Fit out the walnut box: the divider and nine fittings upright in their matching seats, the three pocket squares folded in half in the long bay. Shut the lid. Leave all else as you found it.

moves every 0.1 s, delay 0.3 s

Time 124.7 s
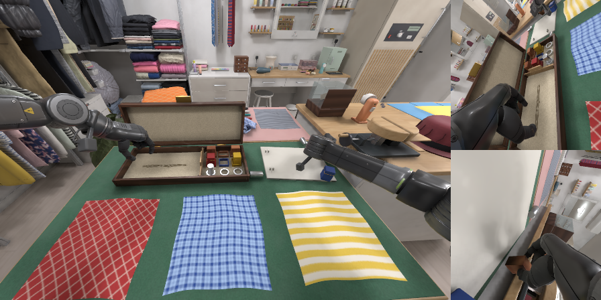C540 R618605372589546499496510599010t515530624i516563625m507545563r490542556l478542551e614566282 L429586348490598514421500439026t515481624i515425625m506457574r490460566l479461559e386513260 E497530

R463479500502499508500e490491511
R458478500502499511500e488490512
R454477500502499513500e486491513
R453479500502499514500e484493514
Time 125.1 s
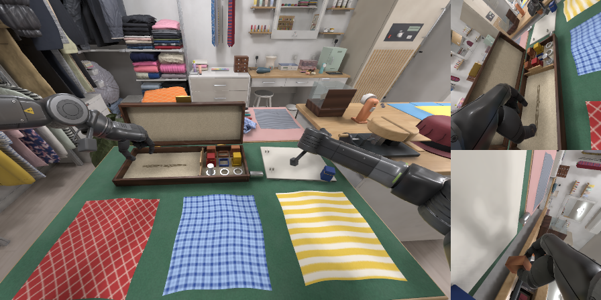C540 R609599372588548499496509599010t515530624i516563625m507545563r490542556l478542551e611564284 L429586348490598514421500439026t515481624i515425625m506457574r490460566l479461559e386513260 E497530

R452484500502499513500
R451488500502499511500
R450492501502499510500
R449495501502499510500
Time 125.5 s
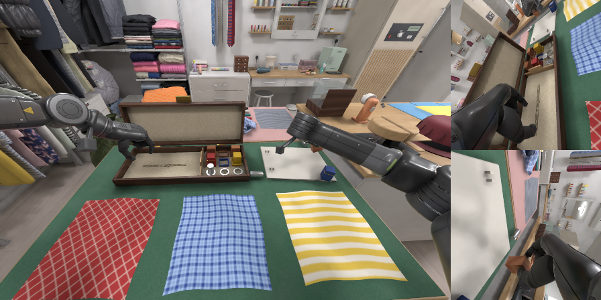C540 R590591373578563502493505600010t515530624i516563625m507545563r490542556l478542551e606560289 L429586348490598514421501439026t515481624i515425625m506457574r490460566l479461559e386512260 E497530

R449496501502499510500e473499515
R449496500501499510500
R450495501502499509500
R450496501502499510500
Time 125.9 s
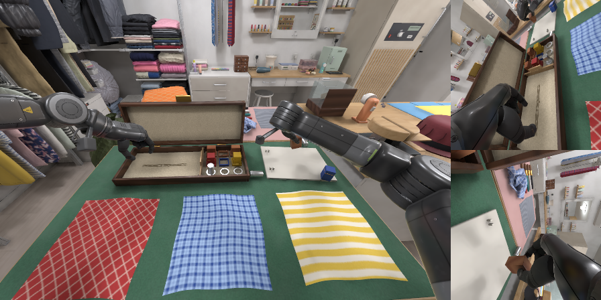C540 R568588374567574505491501600010t515530624i516563625m507545563r490542556l478542551e597561296 L429586348490598514421500439026t515481624i515425625m506457574r490460566l479461559e386512260 E497530

R450495501502499510500
R450495501502499509500e468498511
R450497501501499507500
R450498502501500505500
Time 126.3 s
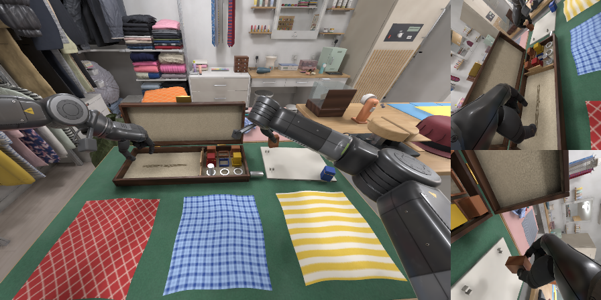C540 R544587375554583508490497599010t515530624i516563625m507545563r490542556l478542551e582561303 L429586348490598514421501439026t515481624i515425625m506457574r490460566l479461559e387512260 E497530

R449499503501500503500
R449499504
R450500505
R453502504e450493499
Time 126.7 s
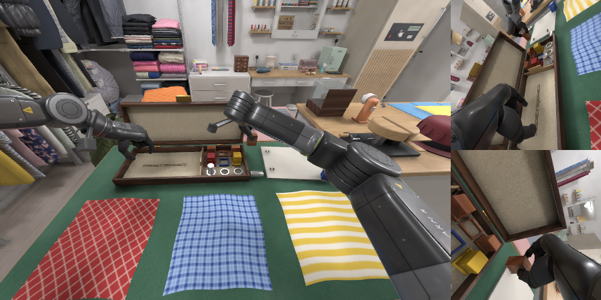C540 R524586376547588510489495599010t515530624i516563625m507545563r490542556l478542551e570560306 L429586348490598514421501439026t515481624i515425625m506457574r490460566l479461559e386512260 E497530

R465510503e463497497
R480518501e479502497
R493524500e492505499
R499522500e499503500
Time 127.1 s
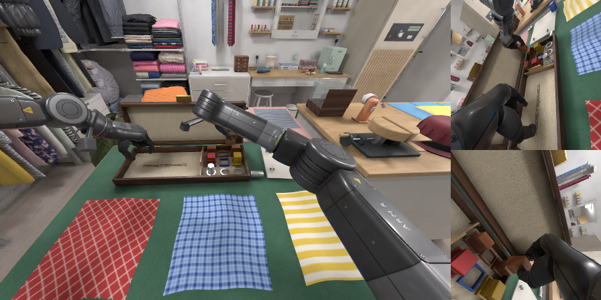C540 R501587379547588510489494599010t515530624i516563625m507545563r490542556l478542551e546558307 L430586348490598514421501439026t515481624i515425625m506457574r490460566l479461559e387512260 E497530

R502518499e501502500
R501512499
hold
R501502499
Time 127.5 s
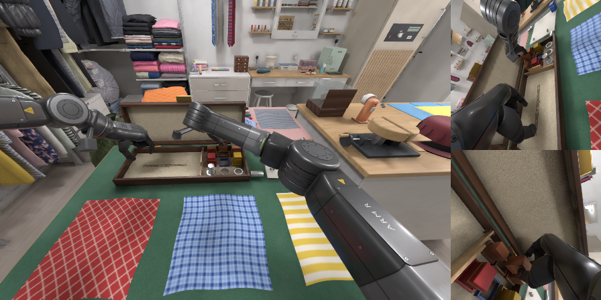C540 R498596379546588510489494599010t515530624i516563625m507545563r490542556l478542551e545559306 L430586348490598514421501439026t515481624i515425625m506457574r490460566l479461559e387512260 E497530

R501499499
hold
hold
hold
